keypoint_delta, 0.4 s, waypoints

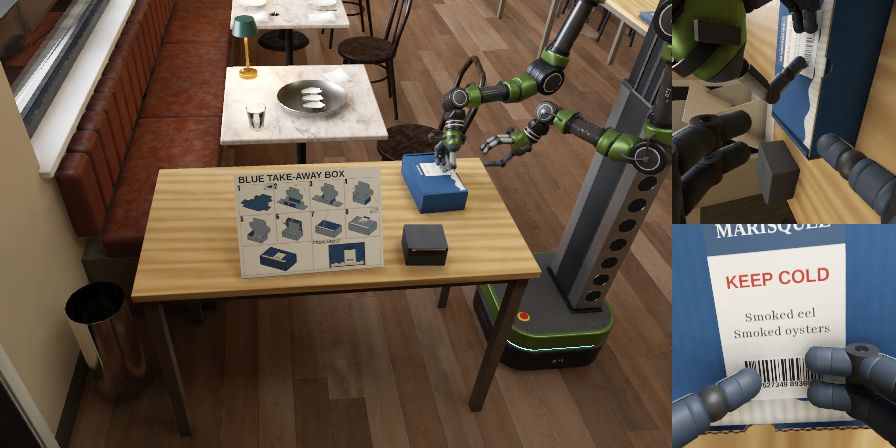R 404 1094 1605, -15 99 -6, -19 3 98, 26, tips 0 -22 130, 12 21 131, -12 21 130. L 539 1017 1569, -91 37 -17, 37 93 6, 44, tips 0 31 145, 12 -30 147, -12 -30 147. Base. Camera 1173, 2 65 76, 100 -3 0

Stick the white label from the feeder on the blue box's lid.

R506461516504498479495500522t500488500i500509500m500513500 L499500500503504500499496499t500500500i500501500m500501500 B500500500
